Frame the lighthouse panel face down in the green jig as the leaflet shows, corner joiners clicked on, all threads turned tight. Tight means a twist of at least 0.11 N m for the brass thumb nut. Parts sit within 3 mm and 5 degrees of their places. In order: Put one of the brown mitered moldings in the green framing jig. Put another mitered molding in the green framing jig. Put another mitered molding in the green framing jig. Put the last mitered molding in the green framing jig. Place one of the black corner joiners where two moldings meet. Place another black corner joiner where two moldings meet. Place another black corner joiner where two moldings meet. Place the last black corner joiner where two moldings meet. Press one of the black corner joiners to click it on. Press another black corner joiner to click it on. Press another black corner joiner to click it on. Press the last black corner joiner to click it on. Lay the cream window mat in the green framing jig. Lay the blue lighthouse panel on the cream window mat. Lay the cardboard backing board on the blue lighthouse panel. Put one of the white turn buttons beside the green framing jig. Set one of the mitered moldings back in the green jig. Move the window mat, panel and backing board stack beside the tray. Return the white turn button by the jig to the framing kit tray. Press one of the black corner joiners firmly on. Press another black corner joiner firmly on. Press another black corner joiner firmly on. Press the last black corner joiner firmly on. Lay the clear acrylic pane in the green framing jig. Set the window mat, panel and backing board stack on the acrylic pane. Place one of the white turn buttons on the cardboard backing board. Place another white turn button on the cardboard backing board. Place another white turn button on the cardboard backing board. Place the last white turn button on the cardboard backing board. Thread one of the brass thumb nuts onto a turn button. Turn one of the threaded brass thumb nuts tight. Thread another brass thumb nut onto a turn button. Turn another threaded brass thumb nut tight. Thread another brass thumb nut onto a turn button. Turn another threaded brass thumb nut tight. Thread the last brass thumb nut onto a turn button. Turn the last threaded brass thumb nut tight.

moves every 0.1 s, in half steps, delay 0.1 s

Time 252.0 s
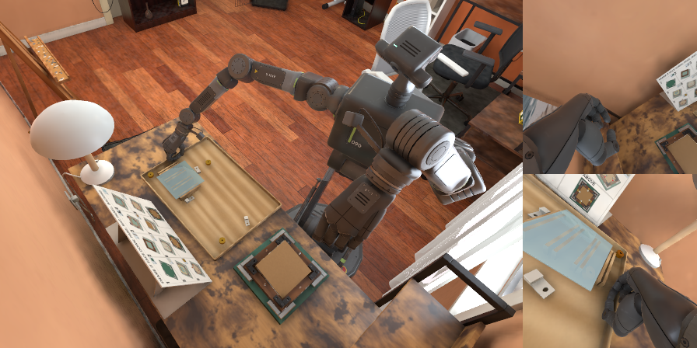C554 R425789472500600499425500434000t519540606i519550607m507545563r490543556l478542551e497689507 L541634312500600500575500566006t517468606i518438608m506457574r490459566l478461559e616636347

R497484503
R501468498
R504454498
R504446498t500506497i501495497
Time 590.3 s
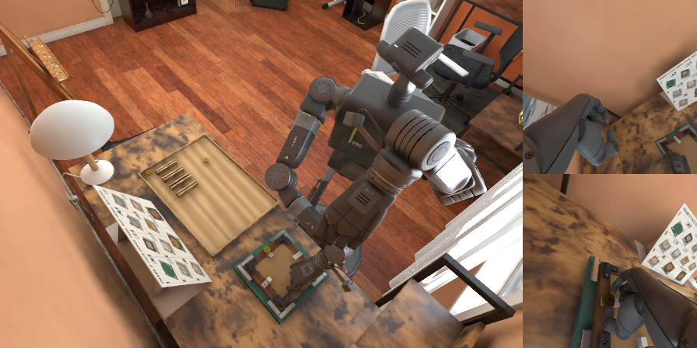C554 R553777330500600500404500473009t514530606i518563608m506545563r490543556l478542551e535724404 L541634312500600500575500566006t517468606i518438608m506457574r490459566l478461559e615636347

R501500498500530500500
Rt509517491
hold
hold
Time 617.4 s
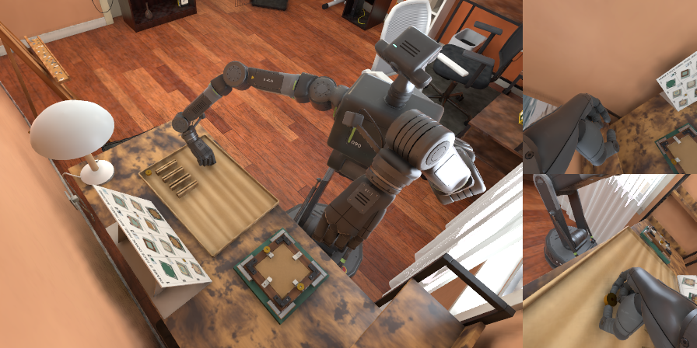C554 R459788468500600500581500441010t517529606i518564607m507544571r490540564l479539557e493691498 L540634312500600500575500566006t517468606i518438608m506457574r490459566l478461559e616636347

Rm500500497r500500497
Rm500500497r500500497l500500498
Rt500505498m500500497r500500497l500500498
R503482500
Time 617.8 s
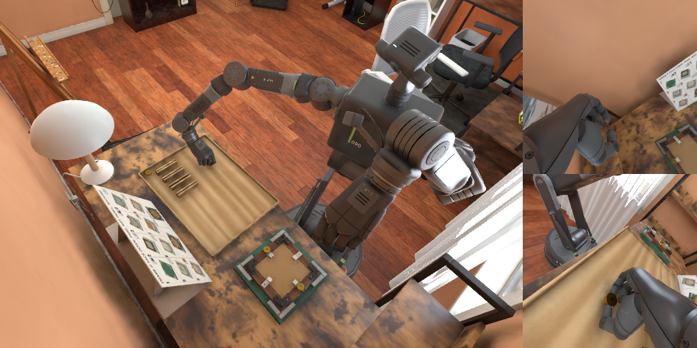C554 R459788468500600500581500441010t518529607i518563608m507544567r490540560l479540554e493691498 L540634312500600500575500566006t517468606i518438608m506457574r490459566l478461559e616636347

R503454500m500500497r500501497l500501498
R507434492
R513430479500498500500
R525444453m500501498r500501499l500501499
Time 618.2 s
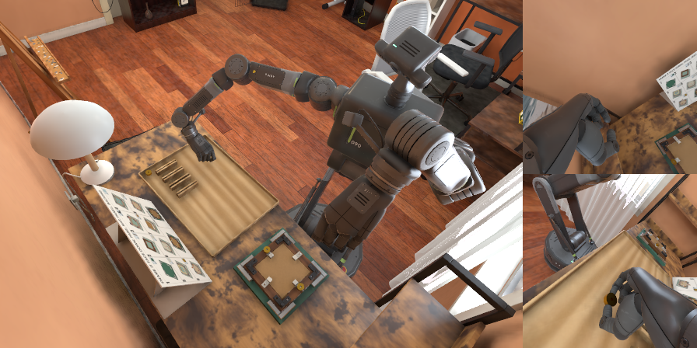C554 R460778467500600500581500441009t518529607i518563608m507544564r490541557l478541552e495686503 L540634312500600500575500566006t517468606i518438608m506457574r490459566l478461559e616636347

R537468424
R547488400500498500500
R550496395r499502499
R551496393498496499500
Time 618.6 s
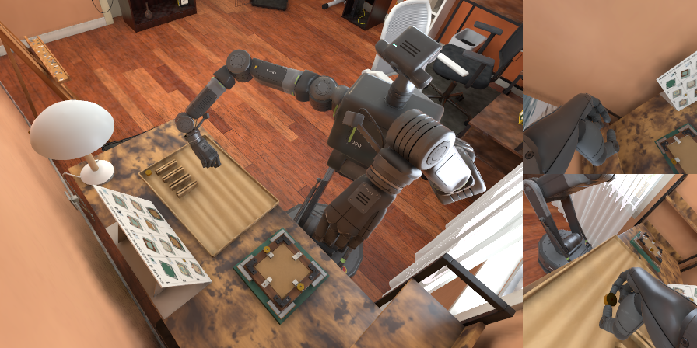C554 R468774449500600500582500443010t518529607i518563608m507545563r490542556l478542551e494685502 L541634312500600500575500566006t517468606i518438608m506457574r490459566l478461559e616636347

R552496394
R552496394
R552496394500498500500e479512448
R552496394500496500500
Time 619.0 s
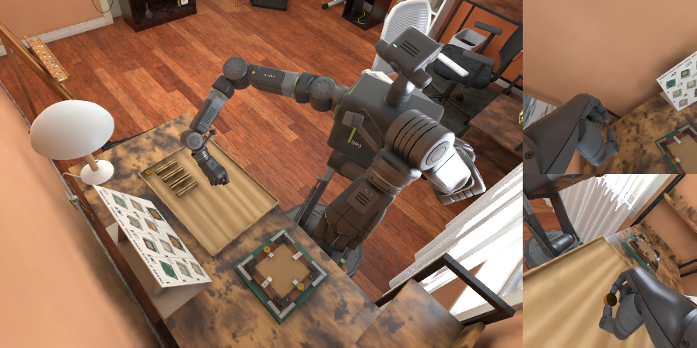C554 R478774428500600500583500444010t518529607i518563608m507545563r490543556l478542551e491688494 L540634312500600500575500566006t517468606i518438608m506457574r490459566l478461559e616636347

R551496396
R554498396
R552496394499498502500
R552496394499496502500
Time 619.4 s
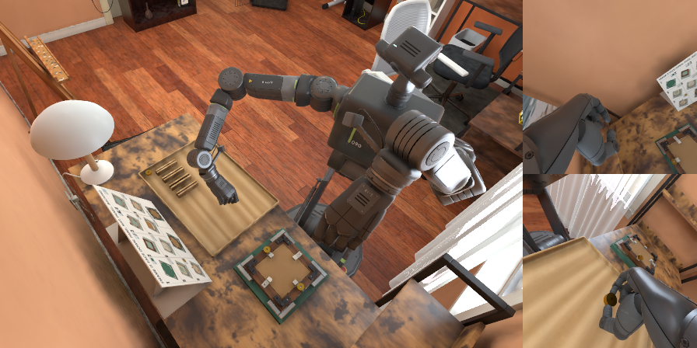C554 R488774406500600500584500446010t518529607i518563608m507545563r490543556l478542551e488692481 L540634312500600500575500566006t517468606i518438608m506457574r490459566l478461559e616636347

R551496396e490514417
R551496396498498499500
R551496396
R553498397500498500500
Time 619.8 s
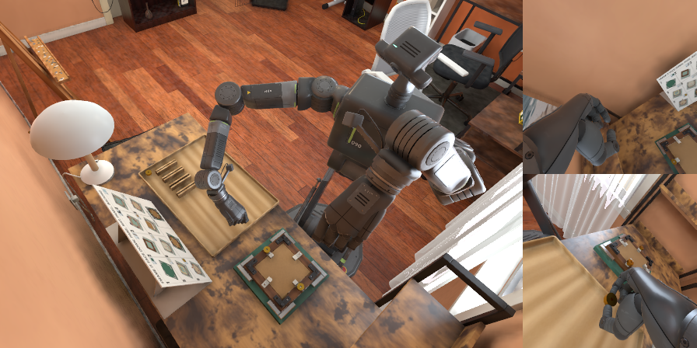C554 R498774385501600500585500447010t518529607i518563608m507545563r490543556l478542551e487695464 L540634312500600500575500566006t517468606i518438608m506457574r490459566l478461559e616636347

R553496397499496502500
R551496396e516510403
R551496396499498502500e523508401
R551496396500498500500e531510397
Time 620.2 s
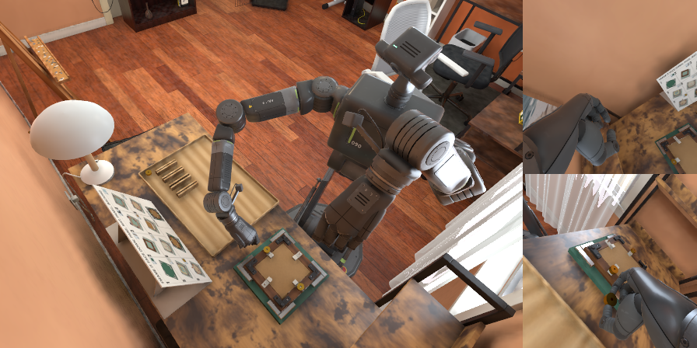C554 R506774366500600500586500449010t518529607i518563608m507545563r490543556l478542551e488698450 L540634312500600500575500566006t517468606i518438608m506457574r490459566l478461559e616636347

R553496397e540512399
R551496396499498502500e548512399
R552496394499496502500e560512398
R550498403e566514401
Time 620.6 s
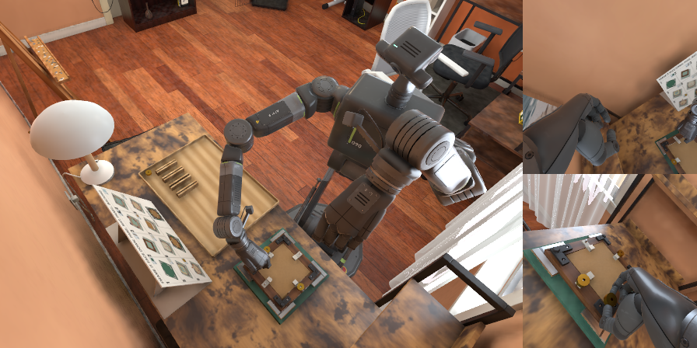C554 R516774345500600501587500450010t518529607i518563608m507545563r490543556l478542551e496700429 L540634312500600500575500566006t517468606i518438608m506457574r490459566l478461559e616636347

R544498413e568512413
R530498441e554508438
R517498472
hold
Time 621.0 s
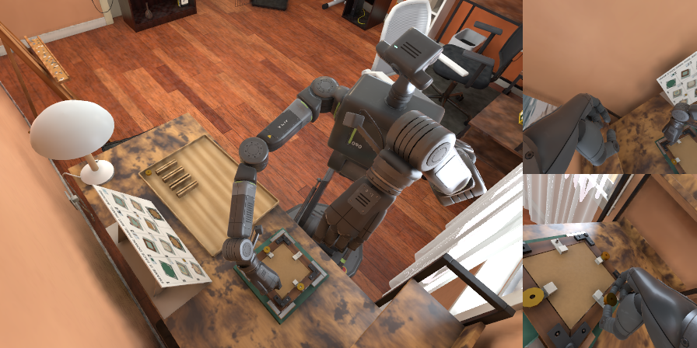C554 R524774330500600501587500451010t518529607i518563608m507545563r490543556l478542551e510702411 L541634312500600500575500566006t517468606i518438608m506457574r490459566l478461559e616636347

hold
hold
hold
R502496501
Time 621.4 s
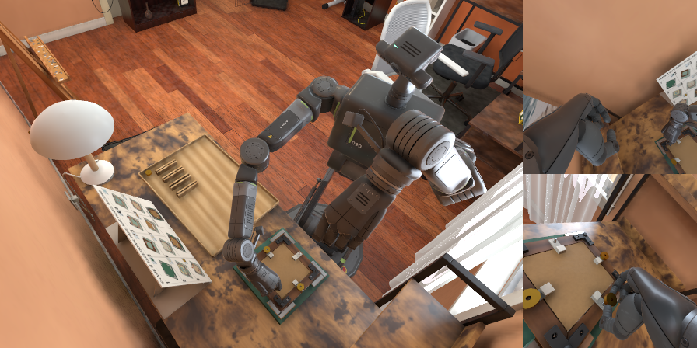C554 R523774330500600500587500451010t518529607i518563608m507545563r490543556l478542551e510702411 L541634312500600500575500566006t517468606i518438608m506457574r490459566l478461559e616636347

hold
R500496503
hold
R500496503500498500500
hold
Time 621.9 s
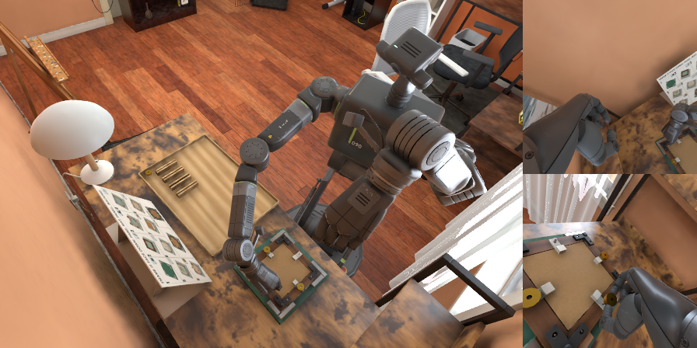C554 R523774330500600500587500451010t518529607i518563608m507545563r490543556l478542551e509702411 L541634312500600500575500566006t517468606i518438608m506457574r490459566l478461559e616636347

hold
R502502501
R500506503
R500508503
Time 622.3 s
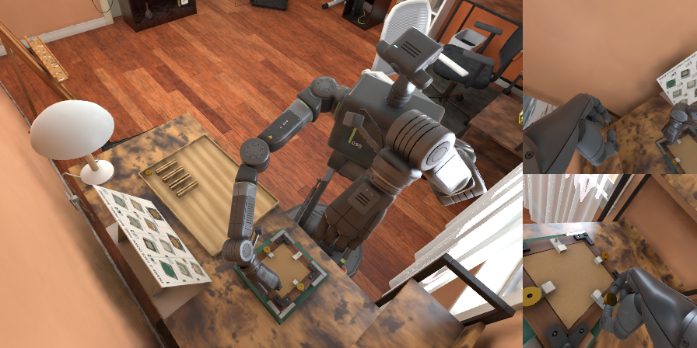C554 R523775330500600500588500452010t518529607i518563608m507545563r490543556l478542551e510703411 L541634312500600500575500566006t517468606i518438608m506457574r490459566l478461559e616636347

R502508501
R503508503
R503508503
hold
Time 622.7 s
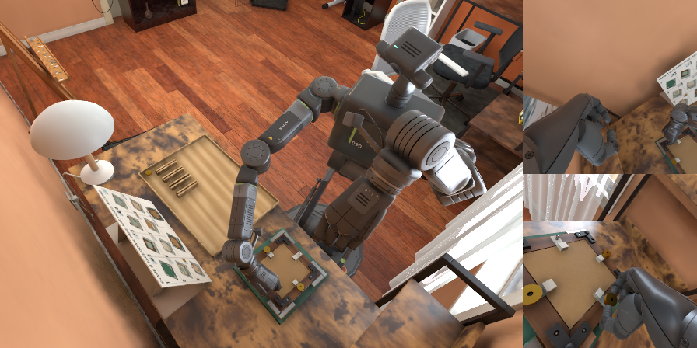C554 R523777330500600500588500452010t518529606i518563608m507545563r490543556l478542551e511704410 L541634312500600500575500566006t517468606i518438608m506457574r490459566l478461559e616636347

R502502501
hold
hold
hold
hold
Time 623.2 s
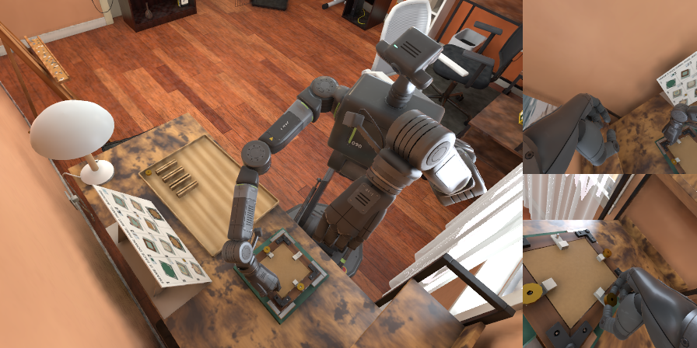C554 R523777330500600500588500452010t518529607i518563608m507545563r490543556l478542551e511704410 L541634312500600500575500566006t517468606i518438608m506457574r490459566l478461559e616636347

hold
R503498503500506500500
R502498501499536502500
R502498501499566502500e447478552
R500498503500578500500
R500498503498574499500
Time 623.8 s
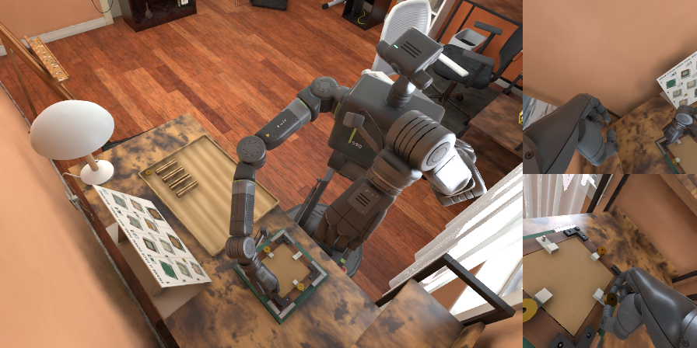C554 R523778330499600500575501434010t517529606i518563608m507545563r490543556l478542551e505702416 L541634312500600500575500566006t517468606i518438608m506457574r490459566l478461559e616636347

R503498503498566499500e479442508
R503498503498552499500
R504498501501542498500
R504498501501536498500
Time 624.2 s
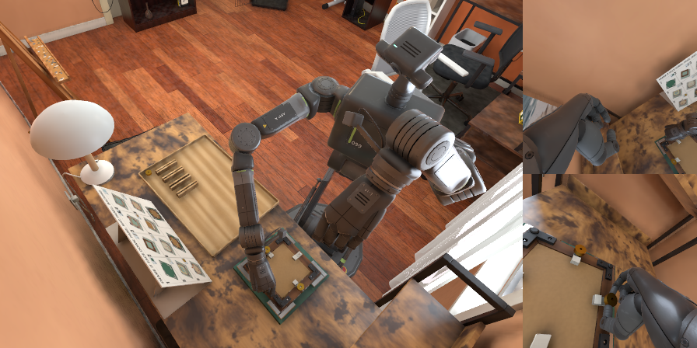C554 R522778330500600500535500406010t517529606i518563608m507545563r490543556l478542551e500689418 L540634312500600500575500566006t517468606i518438608m506457574r490459566l478461559e616636347

R503498503500536500500e517444472
R503498503500532500500
R505498504500522500500
R504498501
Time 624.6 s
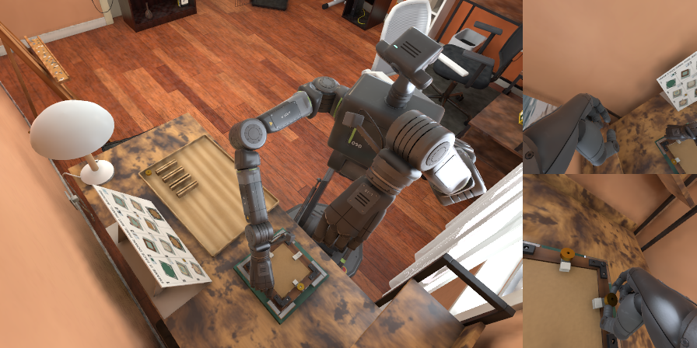C554 R522778330500600500513500401010t517529606i518563608m507545563r490543556l478542551e503681414 L541634312500600500575500566006t517468606i518438608m506457574r490459566l478461559e616636347

hold
hold
hold
Re497512503
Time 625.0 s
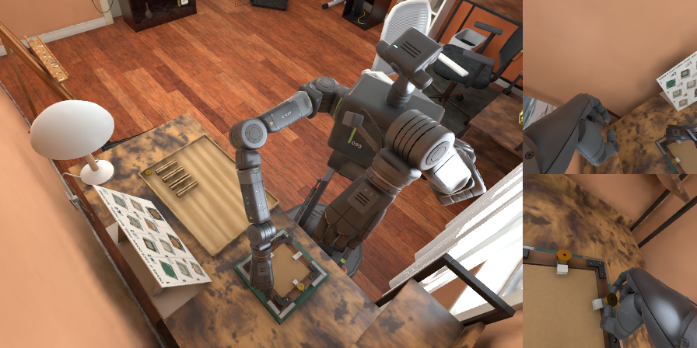C554 R522778330500600500511500401010t517529606i518563608m507545563r490543556l478542551e503681414 L540634312500600500575500566006t517468606i518438608m506457574r490459566l478461559e616636347

Re488534516
Re482550530
Re483558535
Re488560532
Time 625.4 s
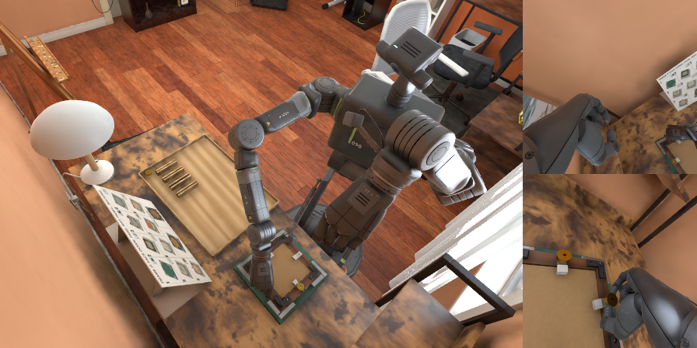C554 R522778330500600500511500401010t517529606i518563608m507545563r490543556l478542551e500689419 L540634312500600500575500566006t517468606i518438608m506457574r490459566l478461559e615636347

Re492560530
Re498562527
Re502560525
R502496501e506562527
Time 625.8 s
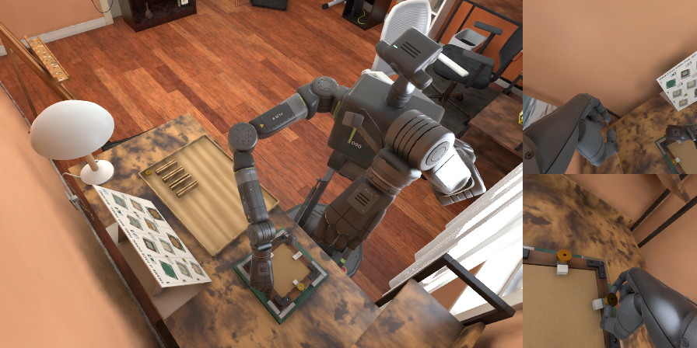C554 R523778330500600500511500401010t517529606i518563608m507545563r490543556l478542551e499698423 L540634312500600500575500566006t517468606i518438608m506457574r490459566l478461559e615636347

Re512564523
Rt502504499i501493497e516564522
Re520562517
Re524562515
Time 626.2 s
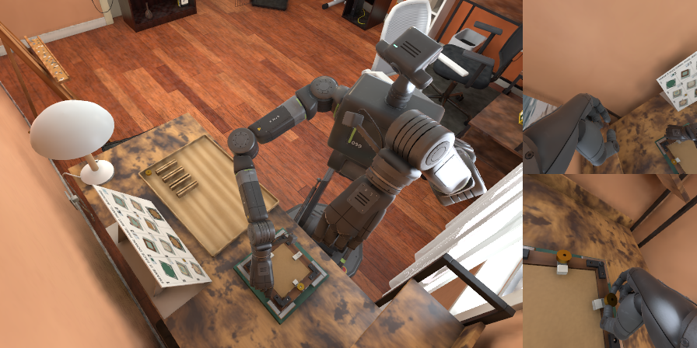C554 R523778330500600500511500401010t517529607i518563608m507545563r490543556l478542551e501713429 L540634312500600500575500566006t517468606i518438608m506457574r490459566l478461559e616636347

R502498501e528560514
Re530558511
Re536558507
Re540558506
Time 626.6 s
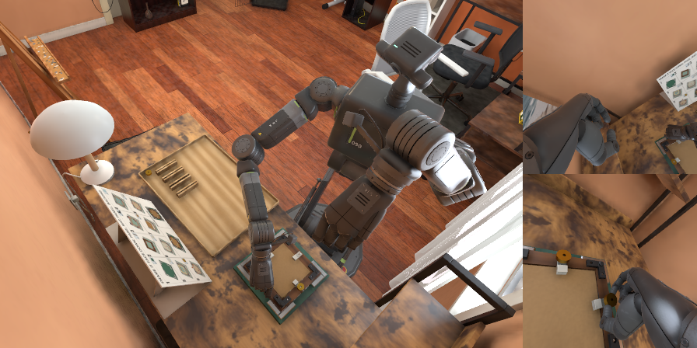C554 R523778330500600500511500401010t517529607i518563608m507545563r490543556l478542551e505722431 L540634312500600500575500566006t517468606i518438608m506457574r490459566l478461559e616636347

R502498501e546556503
Re550552501
Re552550498
Re555546495
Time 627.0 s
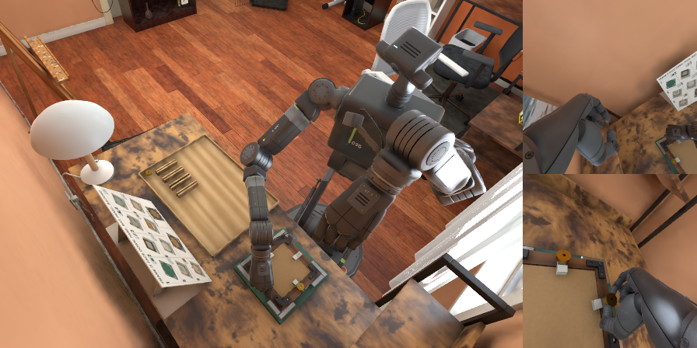C554 R523777330500600500511500401010t517529607i518563608m507545563r490543556l478542551e516735432 L540634312500600500575500566006t517468606i518438608m506457574r490459566l478461559e616636347

R500498503e542532494
hold
hold
hold
